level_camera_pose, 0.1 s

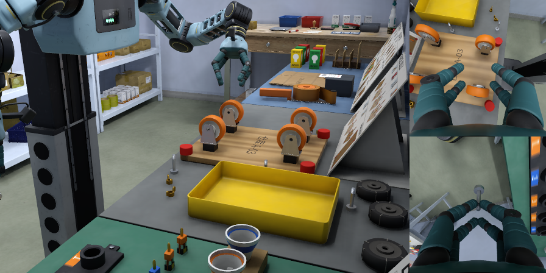R -387 315 670, -23 97 -1, 70 16 -70, 2, tips 19 -8 131, 19 11 131, -19 6 130, -19 -6 130. L 75 281 1287, -13 79 -59, -98 0 22, 46, tips 19 31 131, 19 -31 131, -19 -31 131, -19 31 131. Base. Camera 1316, 0 34 94, 100 1 0
R403579417477597499570516430002t500500500i500500500m500500500r500500500 L519570572487579441402500522046t500500500i500500500m500500500r500500500 B500500500

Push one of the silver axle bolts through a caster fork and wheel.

R418579435490597523577522440000t500506498i499490495m500492497r500508497 L513571566480585451407499538038t500495500i500505499m500506499r500495499
